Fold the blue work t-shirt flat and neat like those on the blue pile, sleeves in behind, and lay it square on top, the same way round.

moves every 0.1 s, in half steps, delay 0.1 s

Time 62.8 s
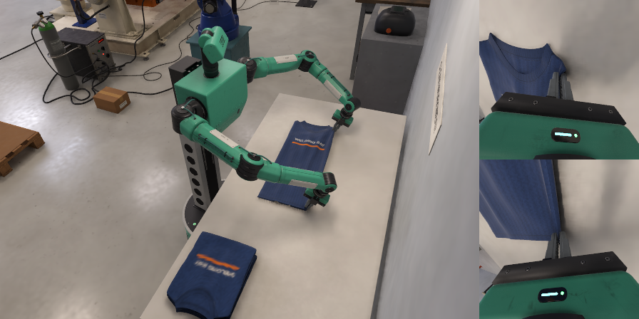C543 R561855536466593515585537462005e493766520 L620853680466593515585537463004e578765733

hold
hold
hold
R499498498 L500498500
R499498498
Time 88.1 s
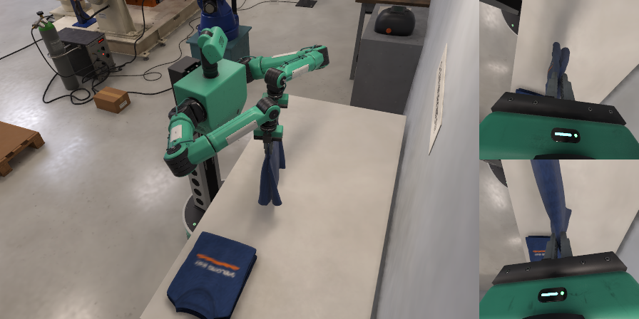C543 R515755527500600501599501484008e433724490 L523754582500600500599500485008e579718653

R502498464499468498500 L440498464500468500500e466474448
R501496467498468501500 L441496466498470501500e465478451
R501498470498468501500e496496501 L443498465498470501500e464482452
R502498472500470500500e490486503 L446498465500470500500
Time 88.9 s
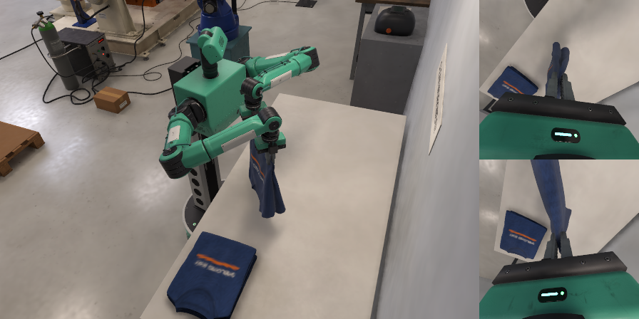C543 R516755512500600500596500529008e428724489 L500754565501600501596499529007e562708632

R500498483498474501500 L454498464500474500500
R500496486497476500500 L457498464500476500500
R501496487499476498500 L460498465498476501500
R498498487500478500500 L463498465498476501500e459488470
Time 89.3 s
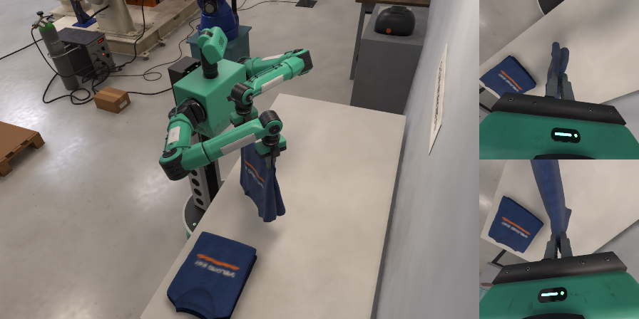C543 R516756507500600500589500546008e428726489 L490754556500600501589499546007e553706623

R497498490500478500500 L464498467500478500500e457488471
R497498490500480500500 L465498468499480498500
R497498492500480500500 L467500472497482500500
R497498492500482500500 L473498473498484501500
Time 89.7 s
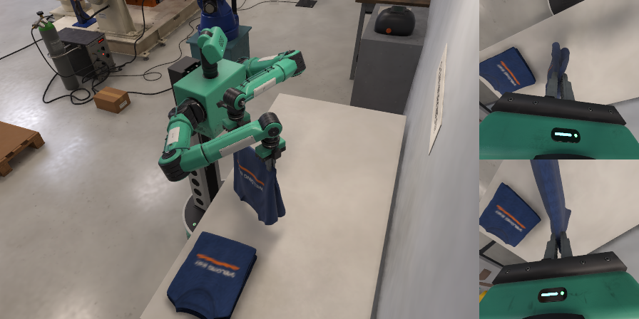C543 R516756504500600500580500559008e427727488 L482754548500600501580499560007e544704617

R498496494500484500500 L475498476500484500500
R498496497500486500500 L477498477500486500500
R498496497497488500500 L478498479498488501500
R496496498497488500500 L483498483498488501500
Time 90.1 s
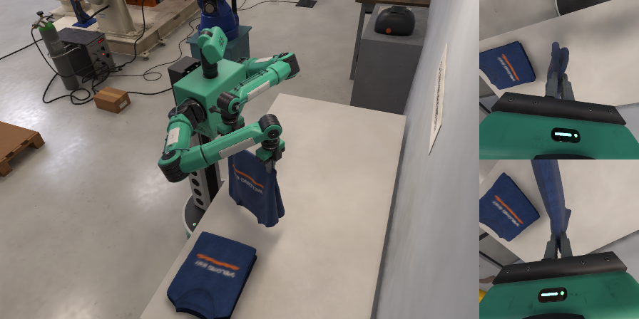C543 R515756502500600501573500569008e427728488 L477755542500600501573499569007e537704612

R497496500500490500500 L486498488499490498500
hold
R500498503
hold
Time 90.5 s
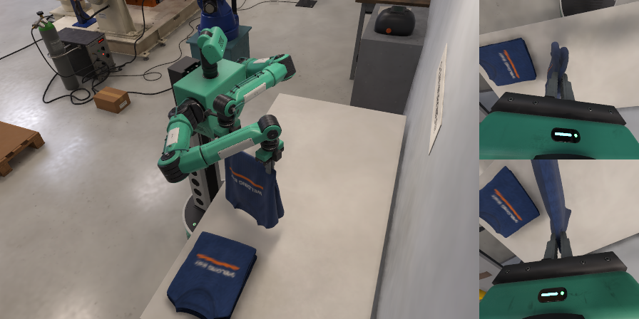C543 R515755501500600500568500573008e427728488 L474755539501600501568499573007e534704610

hold
hold
hold
R501496504 L499498506
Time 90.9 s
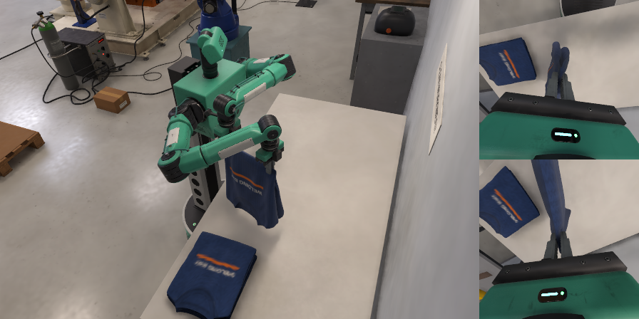C543 R515756501500600500568500573008e427728488 L474755539501600500568499573007e534704610

R500496507
hold
hold
hold
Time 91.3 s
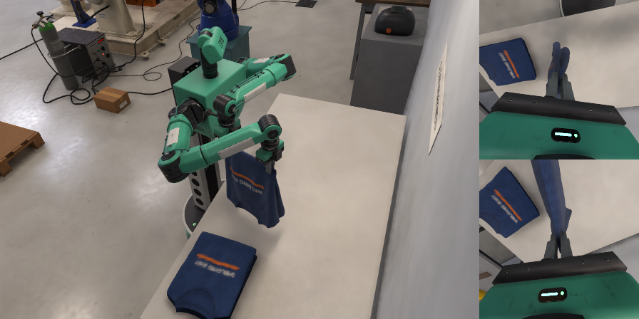C543 R515755502500600500568500573008e427728488 L474755539501600500568499573007e534704610

hold
hold
R501498504
hold
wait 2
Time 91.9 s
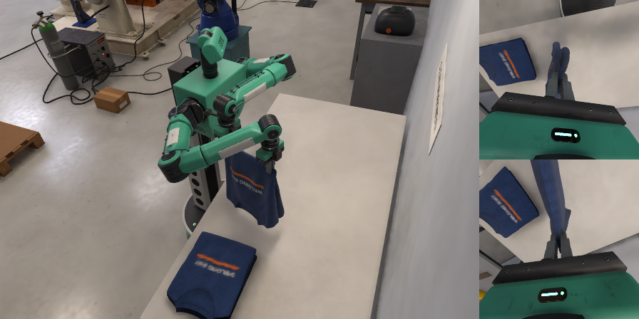C543 R515755502500600500568500573008e427728488 L474755539501600500568499573007e534704610

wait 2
R500496503
hold
B500497501
B499493502
B498487504
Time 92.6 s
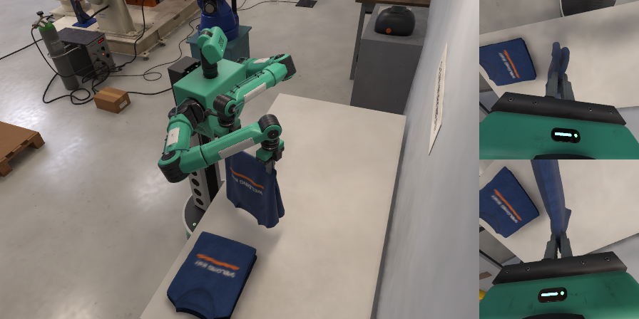C543 R515755502500600500568500573008e427728488 L474754539501600500568499573007e534704610

B497481505
B496475506
L497498502 B495470508
B494466510
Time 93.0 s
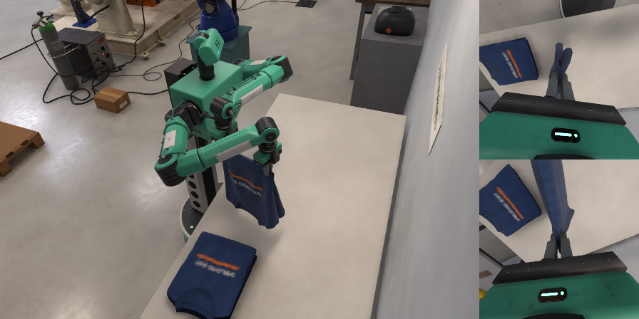C543 R512755497500600500567500574008e424728482 L470755534501600500567499574007e529704605

B493461511
B493456512
B493452513
B492448514
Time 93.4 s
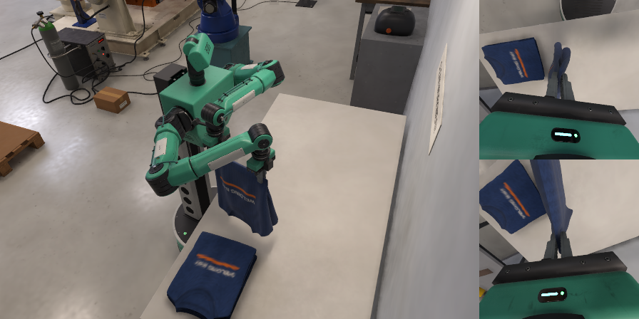C543 R505755488500600500565500576008e417728470 L463754524501600500565499576007e519704597

B491444515
B491441516
B491439516
B490436517
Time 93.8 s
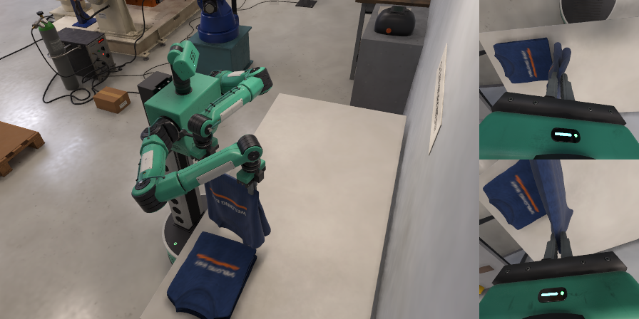C543 R496755473500600500562500579008e409728452 L452755507501600500561499579007e505704583

B490434518
B490432519
B490431519
B489430519
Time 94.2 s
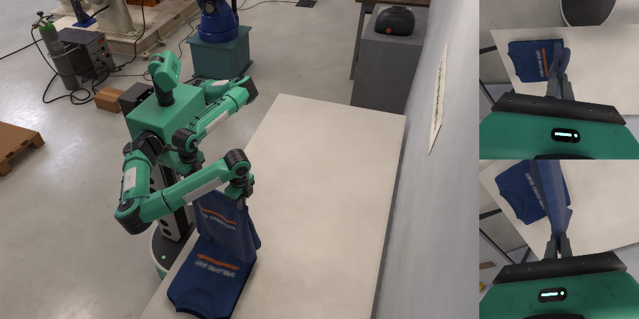C543 R486755456500600500557500582008e400728430 L440755488501600500557499582007e489704566

B489431519
B489431519
B490431518
B490433518
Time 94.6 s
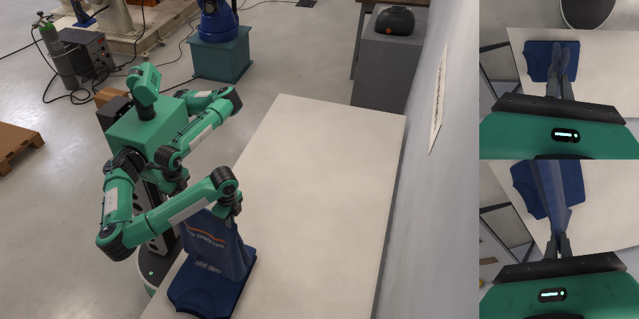C543 R477755440500600500553500585008e392728407 L430755469501600500553499585007e473704547

B490434518
B490436518
B491439516
B491442515
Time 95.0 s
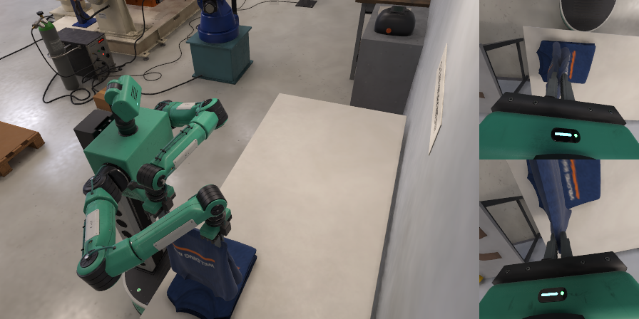C543 R468755419500600500548500588008e386728384 L419755445501600501548499588007e459704529

B491445515
B492449514
B493453513
B494457512
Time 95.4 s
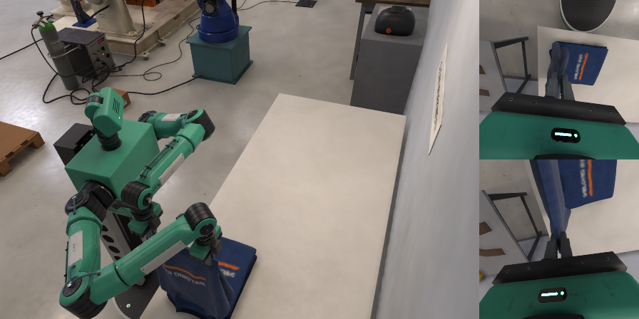C543 R461755403500600500544500590008e381728365 L411755427501600501544499590007e448704513

B494462511
B494467509
B495472507
B496477506
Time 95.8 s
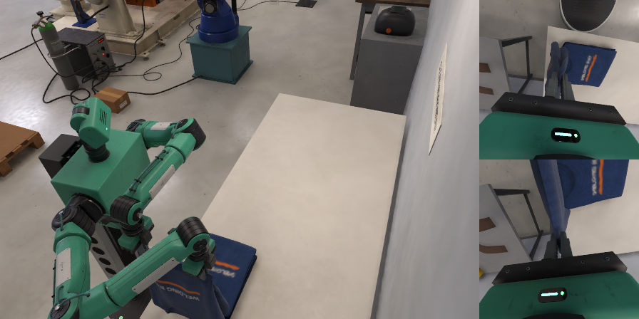C543 R458756392500600500541500591008e379728351 L407755414500600501541499591007e441704501

B497483505
B498489503
B500494501
hold
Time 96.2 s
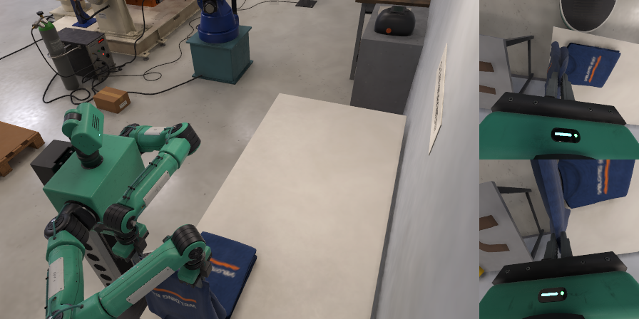C543 R456755386500600500540500592008e378728345 L405755408501600501540499592007e438704495

hold
hold
hold
hold
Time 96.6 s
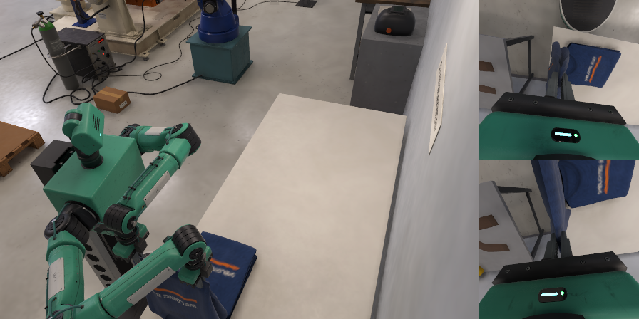C543 R456755386500600500540500592008e378728344 L405755408500600500540499592007e437704495

hold
hold
hold
L498498504
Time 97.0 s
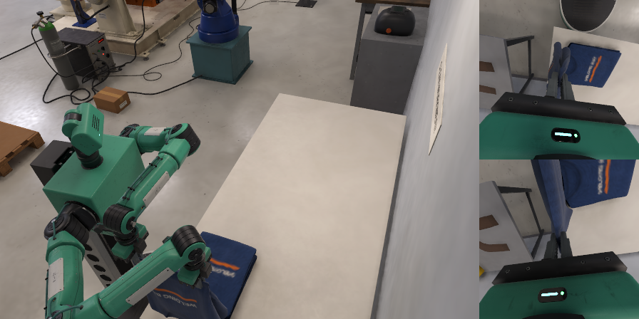C543 R456755386500600500540500592008e377728344 L405755408501600501540499592007e437704495

hold
hold
hold
hold
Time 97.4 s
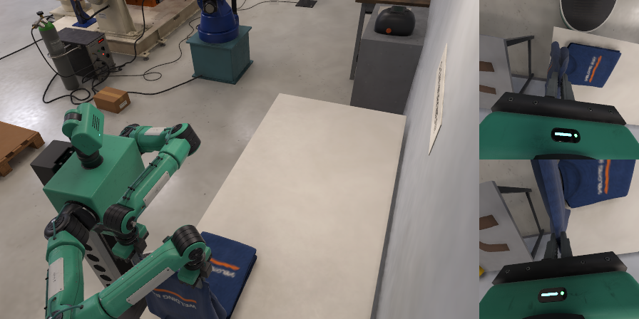C543 R456755386500600500540500592008e377728344 L405755408501600501540499592007e437704495

hold
hold
hold
hold
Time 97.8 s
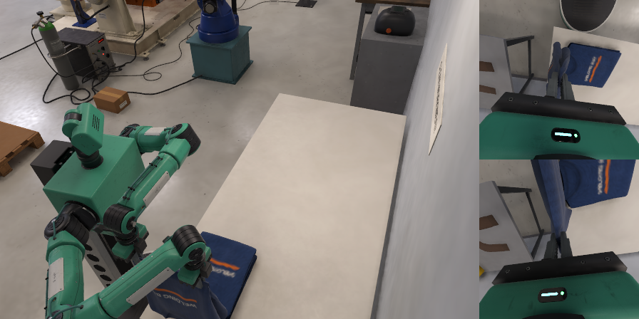C543 R456755386500600500540500592008e377728344 L405755408501600501540499592007e437704495

hold
hold
hold
hold
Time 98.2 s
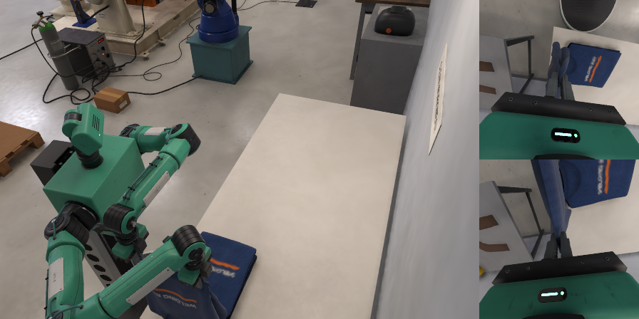C543 R456755386500600500540500592008e377728344 L405755408501600501540499592007e437704495

R498500504 L498500504
R497510507 L496510505
R499520508500498500500 L497520507
R500526510 L497526510498498501500
R501526512499498498500 L498526511
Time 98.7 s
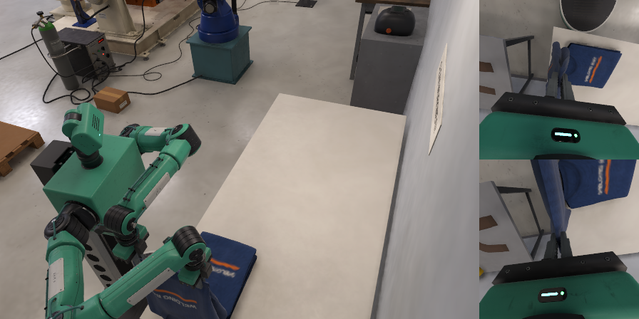C543 R456758387500600500540500592008e377729344 L405757408501600501540499592007e438705495

R500524514499498498500 L500526514500498500500
R502524516 L500526514500498500500
R502526516498498501500 L502526516498498501500
R504528517 L503526518
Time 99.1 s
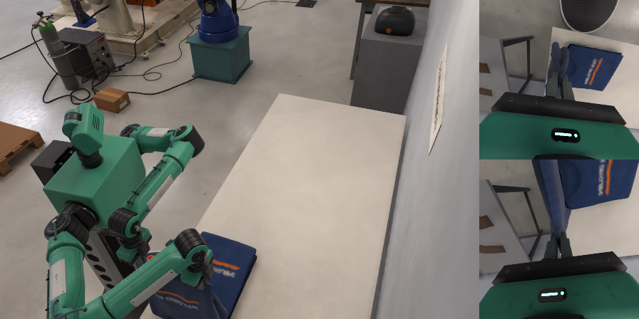C543 R456764389500600500539500592008e378731343 L405763410500600500539500592007e441707496

R508526521496500501500 L505526521497500502500
R507526524 L506526523496500501500
R507524524497500502500 L509526526496500501500e520508520
R507524524 L507524527
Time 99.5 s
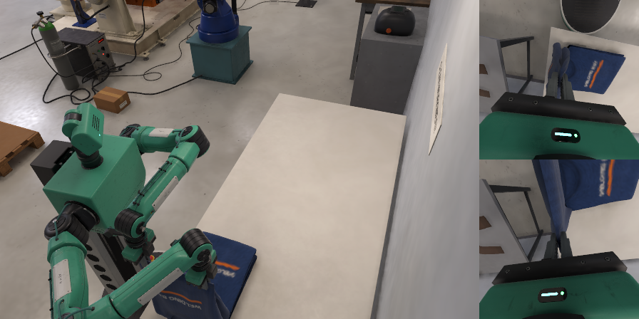C543 R458770392499600498539502592008e381733344 L407769414499600498538502592007e445710499

R507522524497498500500 L506522525497500502500
R509522526496498501500 L506522525
R508520529 L507520527497500502500
R508518529496500501500 L508518529497500502500
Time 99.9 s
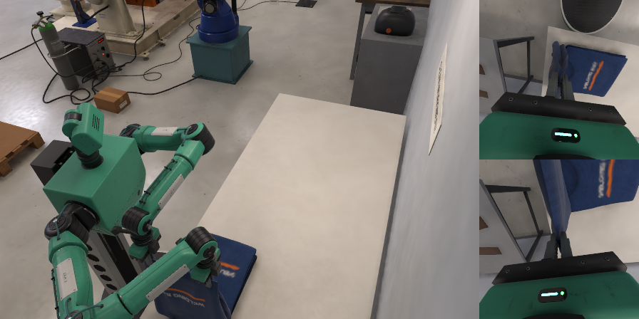C543 R460775397498600496538504592008e385734346 L408775418498600496539504592007e449712504

R508518529496500501500 L508518529496498501500
R510518527e523496515 L508518529496498501500
R509518526498500501500e523500515 L508520529
R509518526496500501500 L508520529497500502500
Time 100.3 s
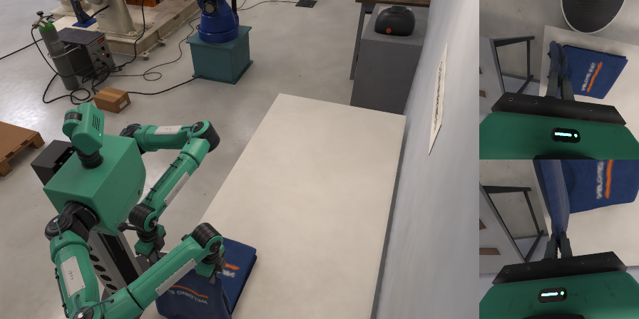C543 R462780402497600494538507592008e390735349 L411779424497600493538507592007e453714510

R509520526496500501500 L509520526
R508520529496498501500 L507520527497500502500
R508520529496500501500 L507520527497500502500e517510527
R510520527496500501500 L508520529496500501500
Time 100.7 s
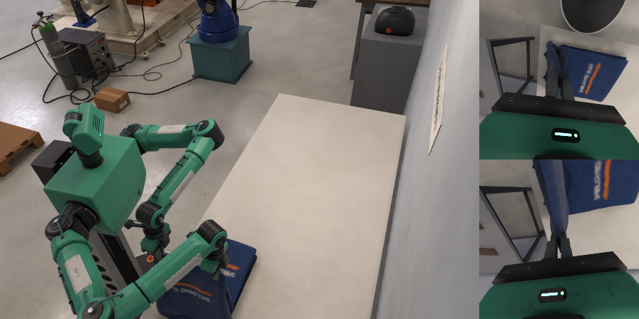C543 R464785408496600491538510592008e395736352 L413784429496600491538510592007e457716515

R509520526497500502500 L508520529496500501500
R509522526497500502500 L507522527497500502500
R509522526496500501500 L509522526497500502500
R510522527496498501500 L507522527497500502500
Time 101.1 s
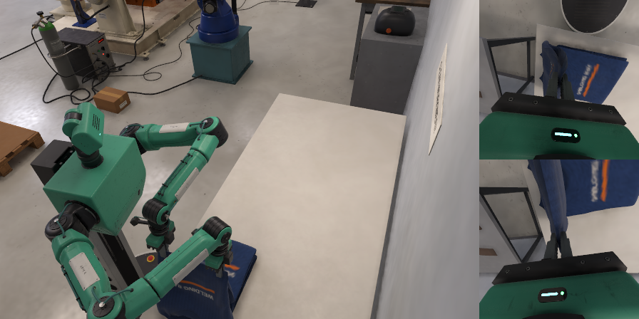C543 R466789413495599488538513591008e400737356 L415789434495599488538513592007e460718521

R510520527496498501500 L507520527496500501500
R508520529496500501500 L507520527496500501500
R507520527496500501500 L508522529497500502500
R509522526496500501500 L509524526495500503500
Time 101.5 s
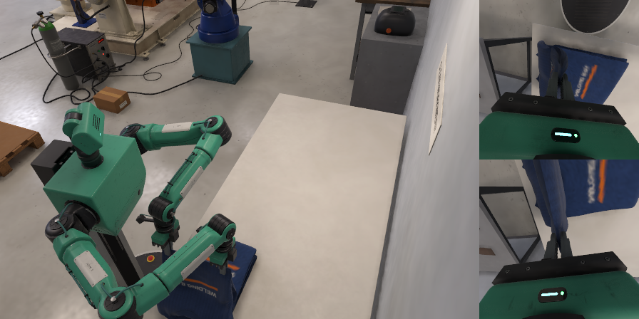C543 R469794418494599485538516591008e405738360 L417794439494599486538515591007e463722527

R509522526497500502500 L509522526
R509520526497500502500 L507520524496500501500
R504512517 L503512518
hold
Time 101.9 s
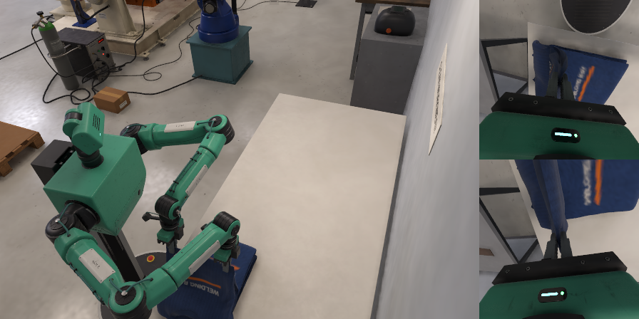C543 R471799423492598483538519591008e410740365 L419799444492598483538519591007e466725533

L497498502
hold
hold
hold
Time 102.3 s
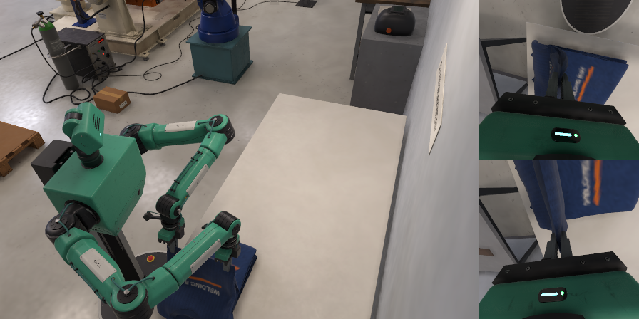C543 R471800424492598483538519591008e411741366 L419799445492598483538519591007e466726534

hold
hold
hold
R502498513497500500500 L503500515498498501500e502500516
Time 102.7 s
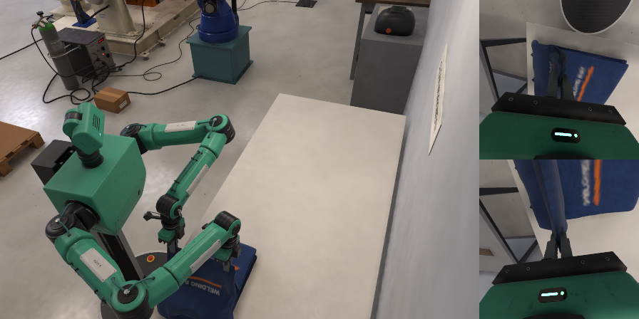C543 R471800424492598483538519591008e411741366 L420799445492598483538519591007e466726534

R509500526496500501500 L509502526496498501500e507500537
R512502533494500502500 L510502532494500502500
R512504533494500502500 L512504533495500503500
R509504530494498502500 L509506530495500503500
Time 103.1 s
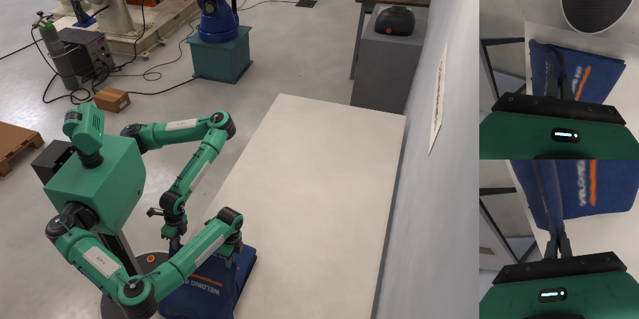C543 R473801429492598480538522590008e414741369 L421800450492598480538522590007e467726540

R510504527 L508504529
R509504526497500502500 L507504527496500501500
R509506526496500501500 L507506527496500501500
R509506526496500501500 L507508527497500502500
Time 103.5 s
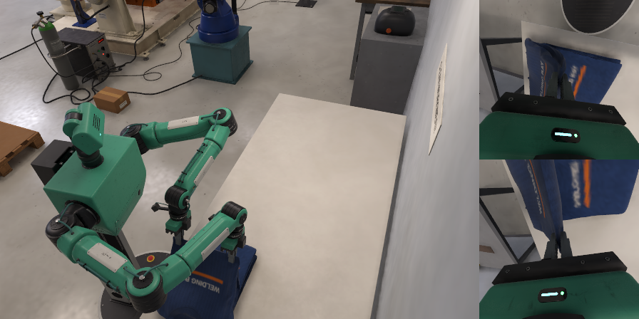C543 R475802434490597477537525589008e419741376 L424801455490597477537525589007e468728548

R510506527496500501500 L509506526497500502500
R509506526496500501500 L507506524496500501500
R507508524496500501500 L507508524496500501500
R508508521497500502500 L507508524497500502500
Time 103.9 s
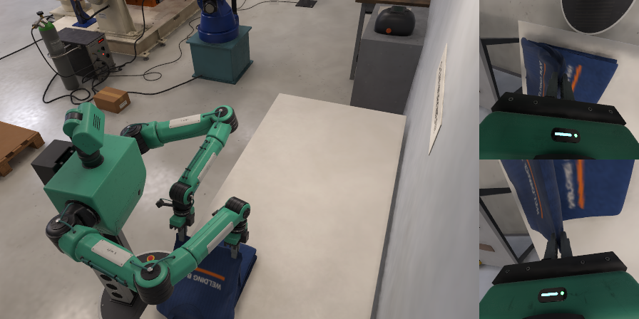C543 R477804439489596474537528589007e423742382 L426803461489596474537528589007e469731556

R506508523497500502500 L507510524497500502500
R506510523496500501500 L506510523497498502500e500508537
R506510523496498501500 L506512523496500501500
R508510521496498501500 L506510523496500501500
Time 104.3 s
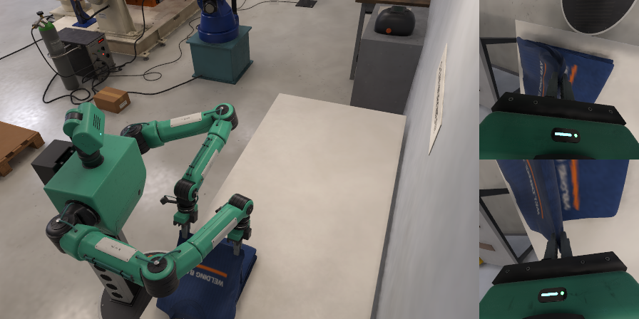C543 R479807444488595472537531588007e426743387 L428806465488595472536531588007e469733563

R508512521496500501500 L505512521497500502500
R507512520496500501500 L505512521497500502500
R506512518497500502500 L506512518496500501500
R501506512 L501508512
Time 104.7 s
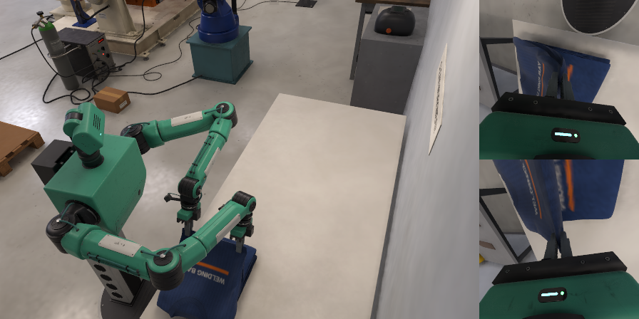C543 R481809448487594469536534587007e429744393 L430809470487594469536534587007e468736570

L498502504
hold
hold
hold
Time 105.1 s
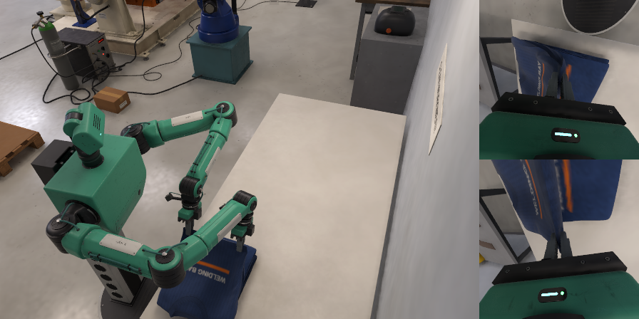C543 R481810449486594469536534587007e430745395 L430809471487594468536534587007e468737573

hold
R499498498 L497498500
R499498496 L498498497
hold
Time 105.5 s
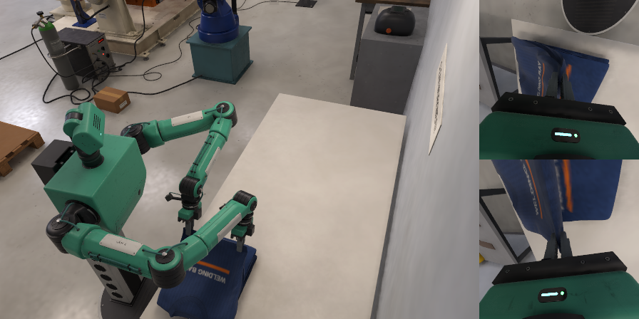C543 R481810449486594469536534587007e430745395 L430809471487594468536534587007e468737572

hold
hold
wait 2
R503506510497500500500 L501506509498500501500
R507514520 L505514521
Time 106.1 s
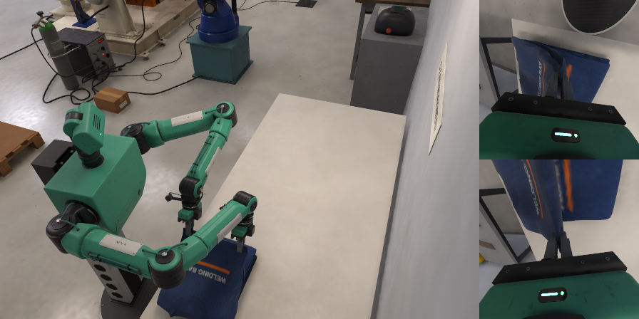C543 R482810449486594469536534587007e430745395 L430809470487594468536534587007e468737572

R509518526496500501500 L507518527497500502500
R507516524496500501500 L507516524
R506516523497500502500 L506518523497500502500
R507516520497500502500 L505518521496500501500
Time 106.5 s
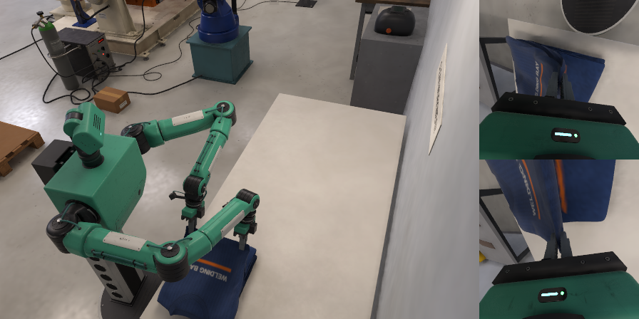C543 R484814454486593466536537586007e432747401 L432813475485593467536536586007e467740578

R507516520496500501500 L507518520496498501500
R506516518 L504516519497500502500
R504518517496498501500 L504518519497500502500
R504518517 L504518517496500501500e491510526
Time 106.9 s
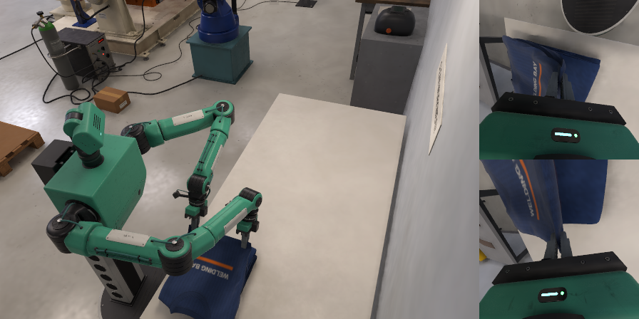C543 R485818458485592464536539585007e434750407 L434817480484592464535540585007e465744585

R504518517497500502500 L504518517
R505518514 L503518515498500501500
R503520515497500500500 L503520515498500501500
R505520514497500500500 L503520515497500500500
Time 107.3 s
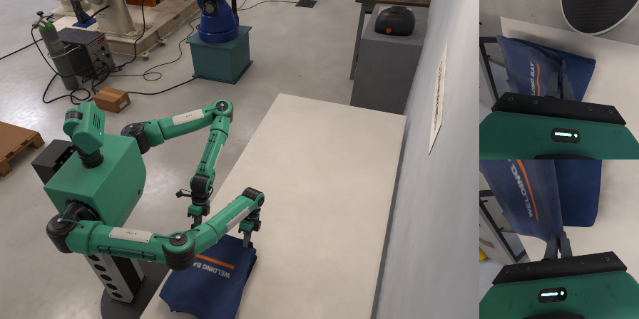C543 R487822462483591462535542584007e435752413 L435822483483591462535542584007e463746590

R505520514 L503520515497500500500
R504520512497500500500 L502520513497500502500
R503520510496498501500 L503520510
R503520510 L503520510498498501500
